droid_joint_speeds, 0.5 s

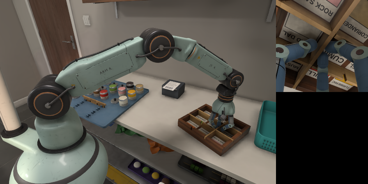R joints 51 61 60 4 56 -115, 395 -518 44, -2 -1 -100, 48 88 -2, 13, tips 0 -17 146, 10 8 145, -11 8 145. Torso joints 307. Base. Camera -316 -475 605, 77 41 -49, 44 -90 -6

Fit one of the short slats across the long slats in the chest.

[-0.08, -0.32, 0.44, 0.00, -0.12, 0.13, 0.86, 0.000, 0.002, 0.000, 0.003, 0.000, 0.001, -0.002, 0.001, 0.001, 0.000, 0.000, 0.000, 0.000]
